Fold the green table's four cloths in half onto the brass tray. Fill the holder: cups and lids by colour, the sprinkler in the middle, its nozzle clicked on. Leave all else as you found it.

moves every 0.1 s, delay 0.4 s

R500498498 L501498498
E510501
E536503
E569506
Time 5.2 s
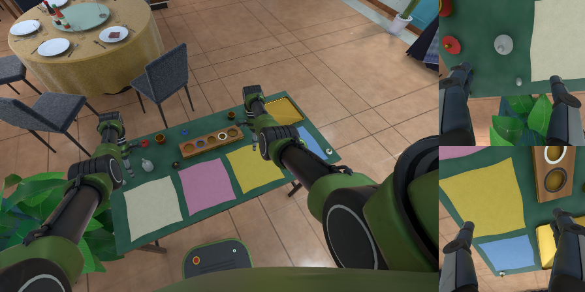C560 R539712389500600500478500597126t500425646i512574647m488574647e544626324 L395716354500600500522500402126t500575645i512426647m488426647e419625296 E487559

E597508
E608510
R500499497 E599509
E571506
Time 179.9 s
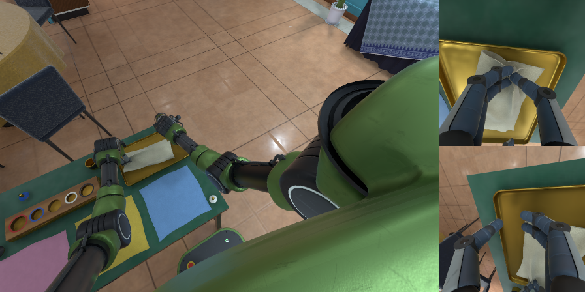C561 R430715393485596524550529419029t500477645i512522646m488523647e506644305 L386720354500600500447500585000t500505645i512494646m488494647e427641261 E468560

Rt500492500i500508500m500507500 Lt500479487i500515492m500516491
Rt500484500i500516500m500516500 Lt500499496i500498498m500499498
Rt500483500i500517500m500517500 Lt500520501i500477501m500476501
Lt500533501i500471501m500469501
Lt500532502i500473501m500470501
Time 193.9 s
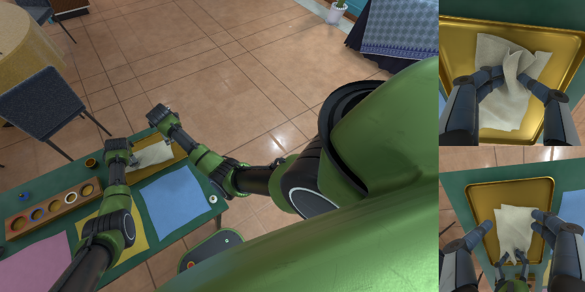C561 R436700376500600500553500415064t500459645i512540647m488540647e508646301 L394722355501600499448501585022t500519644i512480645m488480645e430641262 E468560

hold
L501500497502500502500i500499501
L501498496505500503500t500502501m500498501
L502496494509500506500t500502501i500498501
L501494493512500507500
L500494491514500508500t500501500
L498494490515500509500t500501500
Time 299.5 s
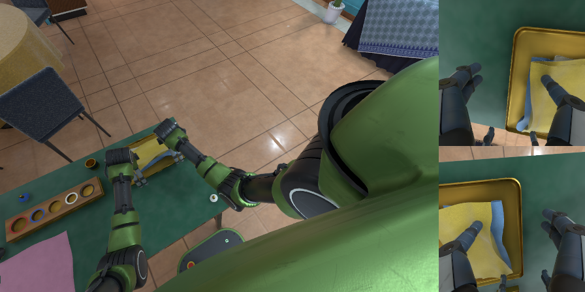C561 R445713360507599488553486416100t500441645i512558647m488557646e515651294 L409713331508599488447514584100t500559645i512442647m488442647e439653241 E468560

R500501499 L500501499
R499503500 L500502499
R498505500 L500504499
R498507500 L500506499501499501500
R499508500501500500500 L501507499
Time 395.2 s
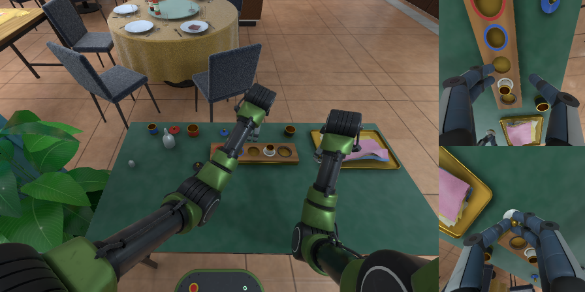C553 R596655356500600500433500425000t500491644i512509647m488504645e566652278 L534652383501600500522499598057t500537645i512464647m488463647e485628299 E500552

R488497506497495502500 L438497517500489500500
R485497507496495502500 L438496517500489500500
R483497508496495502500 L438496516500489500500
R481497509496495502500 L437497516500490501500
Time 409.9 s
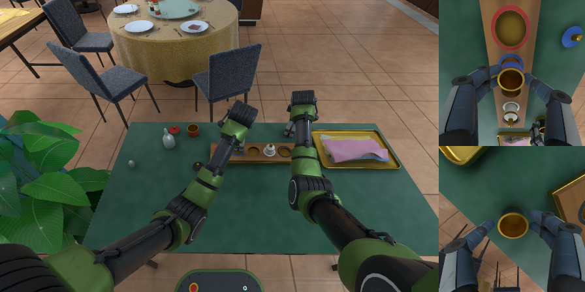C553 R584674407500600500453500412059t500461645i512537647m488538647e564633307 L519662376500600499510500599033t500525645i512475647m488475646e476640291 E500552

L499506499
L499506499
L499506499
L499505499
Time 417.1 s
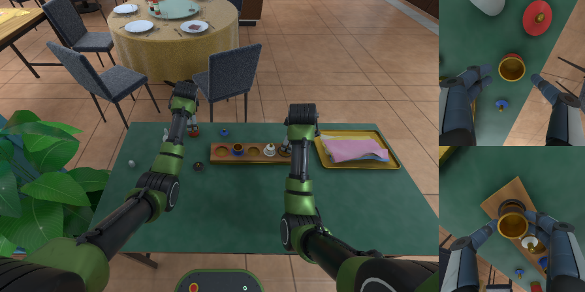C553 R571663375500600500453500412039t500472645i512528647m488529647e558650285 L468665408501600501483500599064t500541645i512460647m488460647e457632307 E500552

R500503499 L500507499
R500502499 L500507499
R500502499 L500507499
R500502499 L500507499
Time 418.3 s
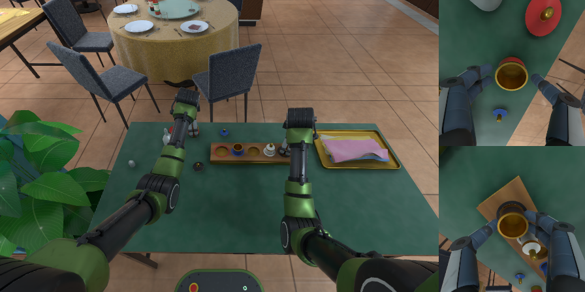C553 R571667375500600500453500412039t500472645i512528647m488529647e558651283 L468673408500600500482500598065t500542645i512460647m488460647e457633306 E500552

R500502499
R499502499
R499502499
hold
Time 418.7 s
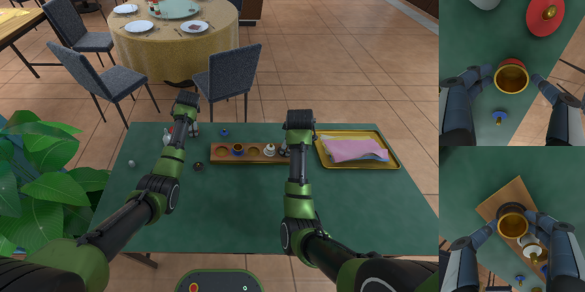C553 R571669375500600500453500412039t500472645i512528647m488529647e558651282 L468674408500600500482500598065t500542645i512460647m488460647e457633306 E500552

R500499499
hold
hold
hold
hold
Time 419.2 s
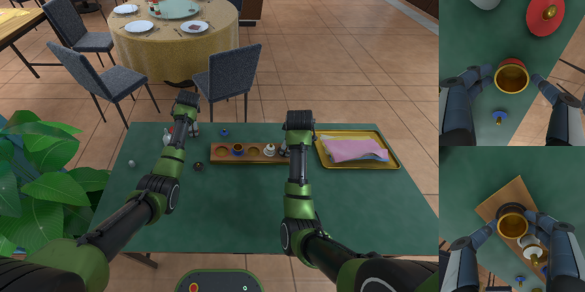C553 R571669376500600500453500412039t500472645i512528646m488529647e558651282 L468674408500600500482500598065t500542645i512460647m488460647e457633306 E500552

hold
Rt500510498m500491499 Lt500499500i500501500m500501500
Rt500505499i500496499m500496499 Lt500495500i500505500m500505500
Rt500499500i500501500m500501500
Rt500498500i500502500m500502500 Lt500495500i500505500m500505500
Rt500497500i500503500m500503500 Lt500495500i500505500m500505500
Rt500497500i500504500m500504500 Lt500495500i500505500m500505500
Rt500493500i500507500m500507500 Lt500495500i500505500m500505500
Rm500505500 Lt500495500i500505500m500505500
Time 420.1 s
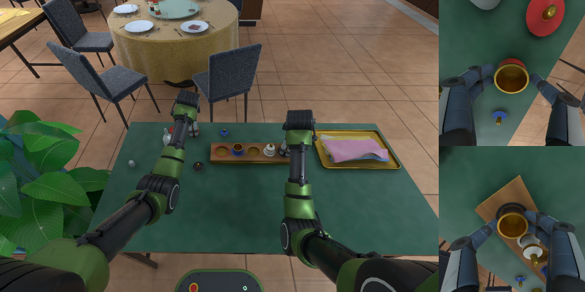C553 R571669376500600500453500412041t500471645i512528646m488529647e558651282 L468674408500600500482500598058t500538645i512463647m488463647e457633306 E500552

Lt500501500i500500499m500502500
Lt500496499i500503499m500503499
Lt500491498i500506499m500506499
Lt500487497i500509499m500508498
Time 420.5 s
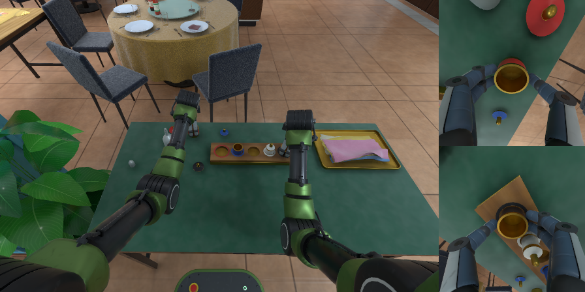C553 R571669376500600500453500412049t500467645i512532646m488533647e558651282 L468674408500600500482500598049t500534646i512467647m488468647e457633306 E500552

Lm500508498
Li500510499m500509498
Li500510498
hold
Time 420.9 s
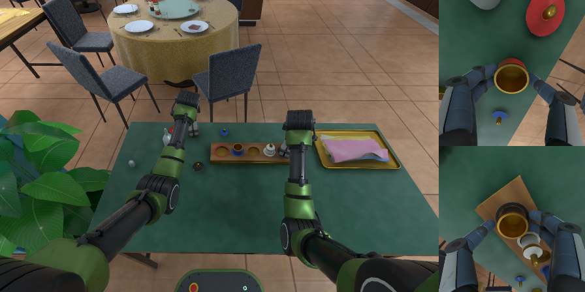C553 R571669376500600500453500412057t500463645i512536646m488536647e558651282 L468674408500600500482500598047t500532645i512468646m488469647e457633306 E500552

hold
L500490499
L501481498
L506471493500502500500
L512469486500504500500
L521473478500505500500
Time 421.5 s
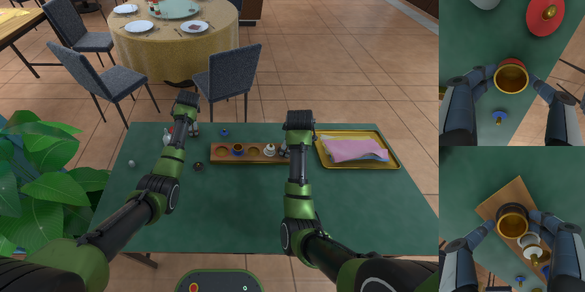C553 R571669376500600500453500412057t500463645i512536646m488536647e558651282 L468674408500600500482500598046t500532645i512468647m488469647e457633306 E500552

L528481472500505500500
L533489468499505500500
L534494466499505500500
L535497465499505500500
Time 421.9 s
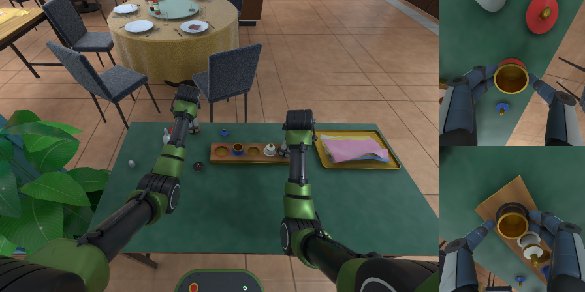C553 R571669375500600500453500412057t500463645i512536646m488536647e558651282 L470667406500600501484499599046t500532645i512468647m488469647e458633306 E500552

L535499465500505500500
L535499465500505499500
L535500466500505499500
L533500467499504500500
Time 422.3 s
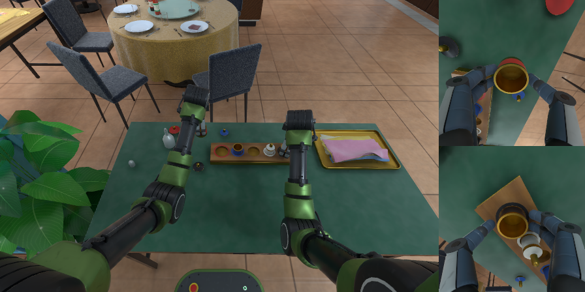C553 R571669376500600500453500412057t500463645i512536646m488536647e558651282 L480662397500600500490500599046t500532645i512468647m488469647e461637301 E500552

L530500471499504500500
L523500477
L516500484500502500500
L508500490
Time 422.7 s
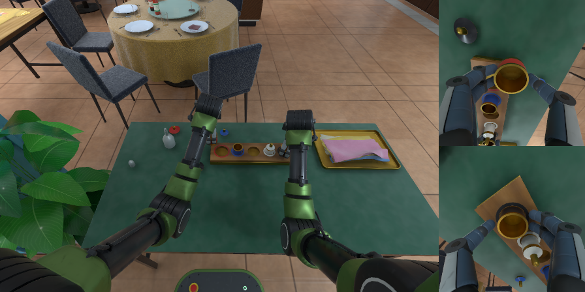C553 R571669376500600500453500412057t500463645i512536646m488536647e558651282 L492662385500600501496499600046t500532645i512468647m488469647e465642293 E500552

hold
hold
hold
R499499499 L500499499
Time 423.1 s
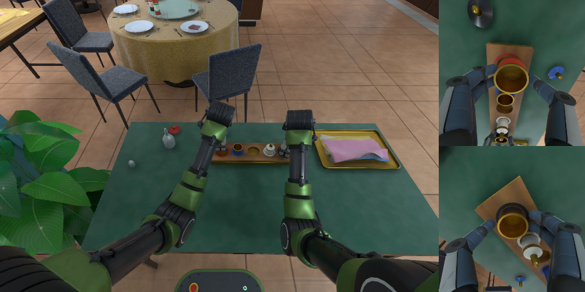C553 R571669376500600500453500412057t500463645i512536646m488536647e558651282 L501662377500600500499500600046t500532645i512468647m488469647e468644289 E500552

L500501499
L500503499
L500505499
L499506499
L499506499
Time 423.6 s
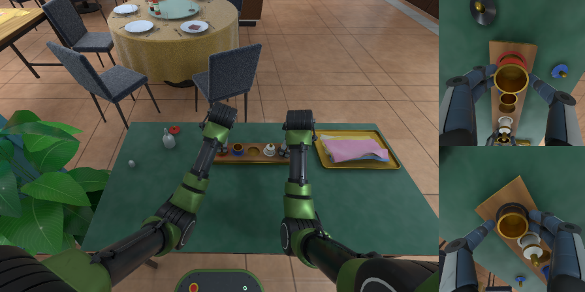C553 R571669376500600500453500412057t500463645i512536646m488536647e558651282 L502662376500600500500500600046t500532645i512468647m488469647e468644288 E500552

L499506499
L500506499
L500506499
L500506498
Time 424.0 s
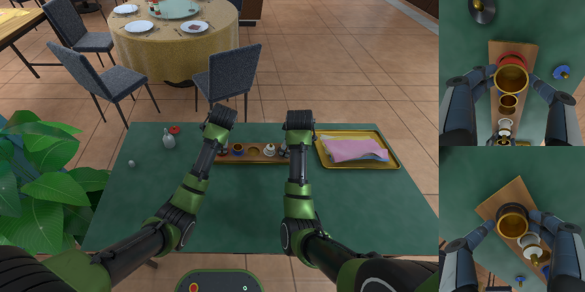C553 R571669376500600500453500412057t500463645i512536646m488536647e558651282 L502664376500600500500500600046t500532645i512468647m488469647e468644288 E500552

L499506498
L499505499
L499504499
L499503499
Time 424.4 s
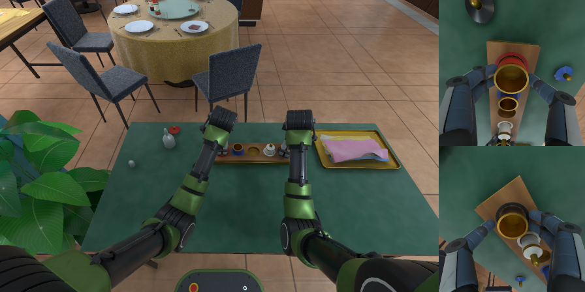C553 R571669376500600500453500412057t500463645i512536646m488536647e558651282 L502667376500600500500500600046t500532645i512468647m488469647e468645287 E500552

L499503499
L499502499
L500502499
hold
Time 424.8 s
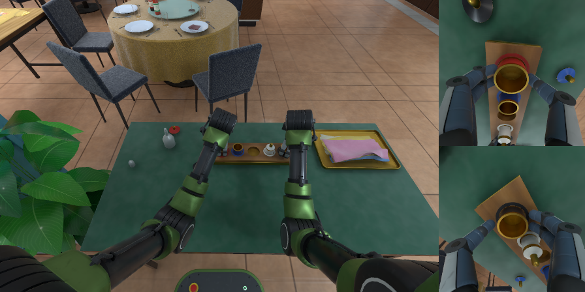C553 R571669376500600500453500412057t500463645i512536646m488536647e558651282 L502669376500600500500500600046t500532645i512468647m488469647e467645286 E500552

hold
L499499499
hold
hold
hold
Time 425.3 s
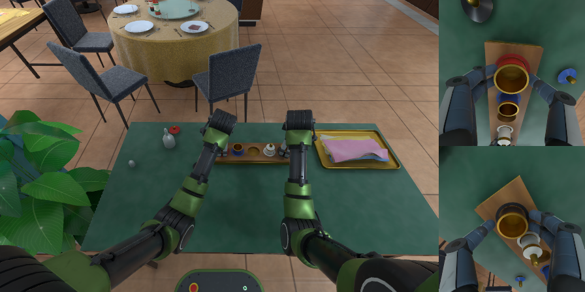C553 R571669376500600500453500412057t500463645i512536646m488536647e558651282 L502669376500600500500500600046t500532645i512469646m488469646e467646286 E500552

hold
hold
Lt500495499i500505499m500505499
Lt500499500i500501500m500501500
Lt500501500i500498500m500498500
Lt500502500i500497500m500497500
Lt500504500i500496500m500496500
Lt500507500i500493500m500492500
hold
Li500496500m500495500
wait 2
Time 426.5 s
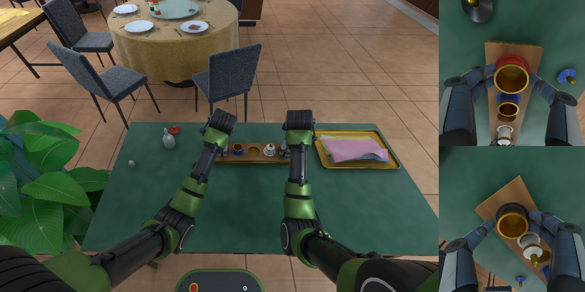C553 R571669376500600500453500412057t500463645i512536646m488536647e558651282 L502669376500600500500500600051t500535645i512466646m488467647e467646286 E500552

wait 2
R499492499 L500493499
R499484499 L500485499
R499475499 L500478499
R500473499 L499476499
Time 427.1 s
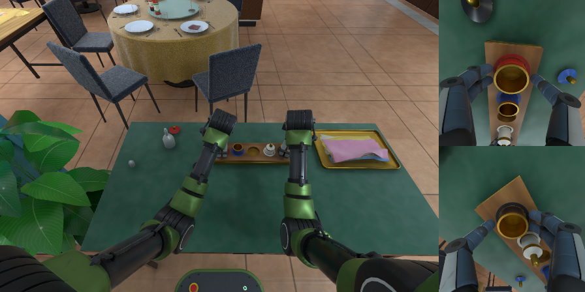C553 R571669376500600500453500412057t500463645i512536646m488536647e558651282 L502669376500600500500500600063t500540645i512460646m488460647e467646286 E500552

R500479499 L499483499
L499490500
hold
hold
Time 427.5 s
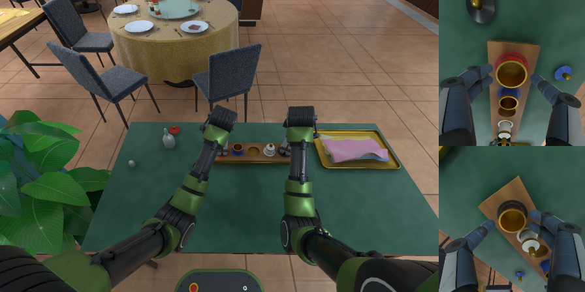C553 R571664376500600500453500412057t500463645i512536646m488536647e558650284 L502665376500600500500500600063t500540645i512460646m488460647e468645287 E500552

hold
R497496505500499500500t500504500i500496500m500496500 L495498507t500496500i500504500m500504500
R495493511t500512500i500488500m500488500 L489496517500499499500t500488500i500512500m500512500
R491490519500497500500i500488500m500488500 L481495530500497499500t500488500i500512500m500512500
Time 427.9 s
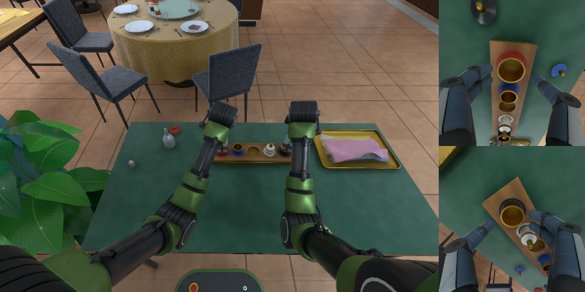C553 R571660376500600500453500412057t500463645i512536646m488536647e558649286 L502661376500600500500500600063t500540645i512460646m488460647e468644289 E500552

R487488524500497500500t500508500i500493500m500493500 L475494538500495499500t500488500i500512500m500512500
R482488527500496500500t500504499i500497499m500497499 L470494542500495500500t500499500i500501500m500501500
R477490528500496500500t500503500i500497500m500497500 L466495542500495500500t500495499i500504499m500504499
R471493528501494500500i500498500 L462497539500494500500t500498500i500502500m500502500
R466496528501493500500t500506499i500495499m500495499 L459498536501494500500t500495499i500504499m500504499
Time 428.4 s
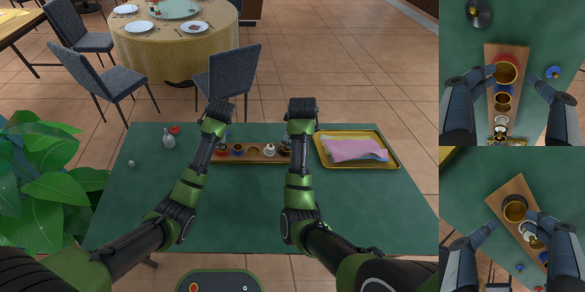C553 R570659379500600500454500411039t500471645i512528647m488528647e558647289 L499661381500600500499500600046t500532645i512469647m488468647e468642292 E500552

R461499528501493500500t500501500i500499500m500499500 L457500532501494500500t500498500i500502500m500502500
R457501527500492500500t500504499i500497499m500496499 L457502529501494500500
R453503525500492500500t500498501i500500501m500500501 L458503527501494500500t500495499i500504499m500504499
R451504524501492500500 L458504523501493500500t500500501i500499500m500500501
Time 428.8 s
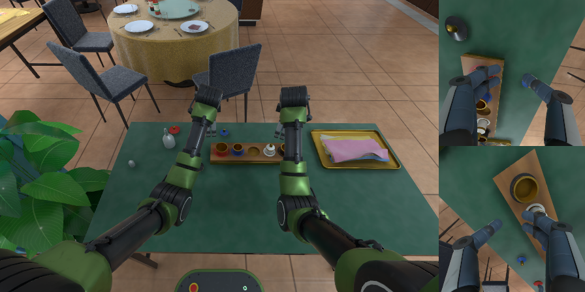C553 R563656388500600500459500409031t500476645i512524646m488524647e556642297 L489659395500600499492501600035t500526645i512474646m488474646e465635301 E500552

R450505521501493500500t500498501 L459504519501493500500t500497500i500503500m500503500
R448506517501493500500 L460505515500494500500t500501501i500501501m500501501
R448508513501492500500 L461506511500495500500t500498499i500501500m500502499
R447509511501492500500 L462507508500495500500t500501500i500500501m500501500
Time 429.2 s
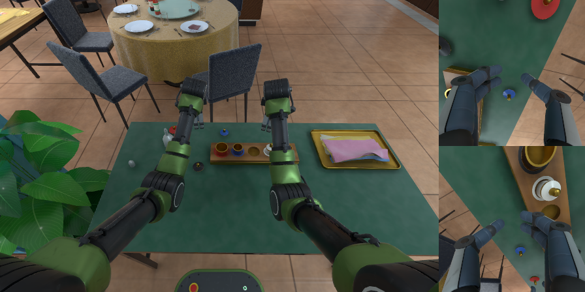C553 R552656397500600499466500406025t500479645i512522646m488521646e550637303 L476660405500600499486501599031t500524645i512476646m488476646e460630308 E500552

R448513509500492501500 L464509505501496500500
R449515509500492501500 L467509504501496500500t500502501m500499501
R453517508500493501500 L470510502501496500500
R458516507501493500500 L475510500
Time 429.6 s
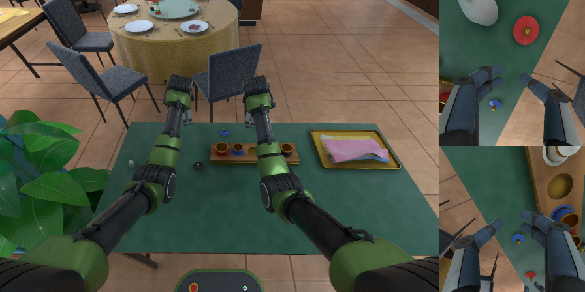C553 R532658404501600500475500403028t500477646i512522647m488522647e543632307 L461662412501600499478501598027t500522645i512478646m488478646e454627311 E500552

R468513504501495500500 L481508499500498501500
R478509503 L487506498500498501500
R488505501
hold
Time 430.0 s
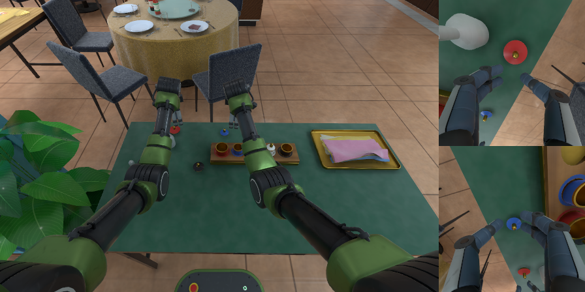C553 R515663408500600499484499401028t500477646i512522647m488522647e536627310 L450665414501600500473500596028t500523645i512478647m488478647e449627312 E500552

L500499499500500500500
hold
hold
R501499498500499500500
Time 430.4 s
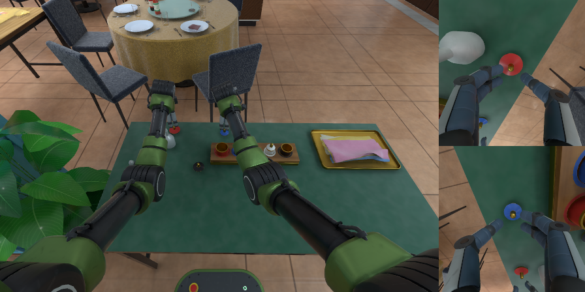C553 R506667409501600500489500401028t500477646i512522647m488522647e532625311 L444668414500600500471500596029t500523646i512478647m488477647e447628311 E500552

hold
R501501499t500502500i500499500m500498500 L501501498t500498499i500502499m500502499
R501505499t500505499i500496499m500495499 L501505498t500495499i500504499m500505499
R501510499t500501500i500499500m500498500 L501510498t500499500i500501500m500501500
R502514499t500505499i500496499m500495499 L501513499t500496499i500503499m500503499
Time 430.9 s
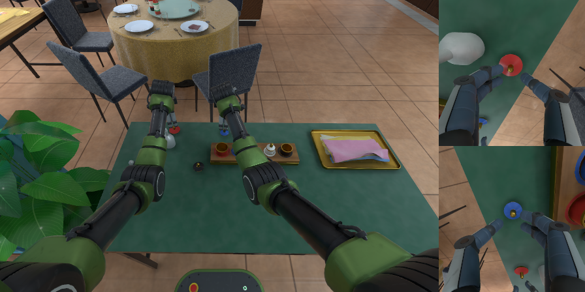C553 R506668410500600500489500401028t500477646i512522647m488522647e532625311 L444668414500600500471500596029t500523646i512478647m488477647e447628311 E500552

R502515498500500501500t500501500i500498500m500499500 L501514499t500499500i500502500m500502500
R502515498t500503499m500497499 L500513499t500498500
R501513498t500499500m500501500 L500512499t500495498i500504499m500505499
R501510498 L500509499t500499500i500501500m500501500
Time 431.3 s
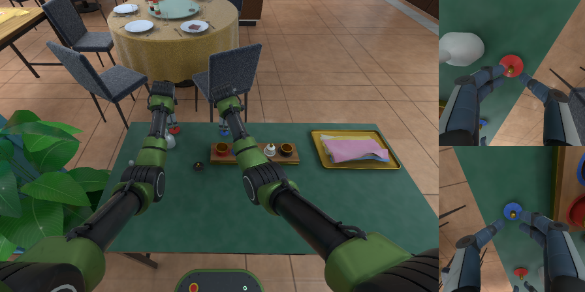C553 R506669410500600500490500401022t500480645i512520646m488519647e532625311 L444670414500600500471500596023t500520645i512480646m488480646e447628311 E500552

R501507499t500499501 Lt500496499i500503499m500503499
L501502498t500502501i500499500m500499500
L501500499t500503501i500499501m500498501
hold
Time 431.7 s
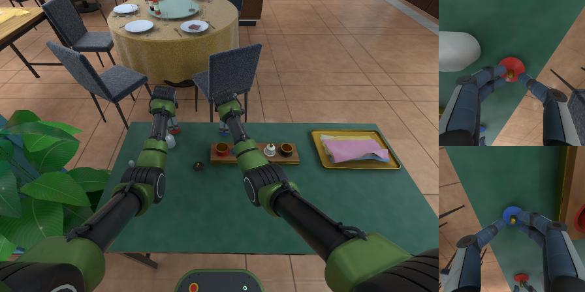C553 R506674409500600500490500401018t500482645i512518646m488517646e532626310 L444675414500600500471500596019t500518644i512482646m488483646e447629311 E500552

L500499499t500502501
hold
hold
hold
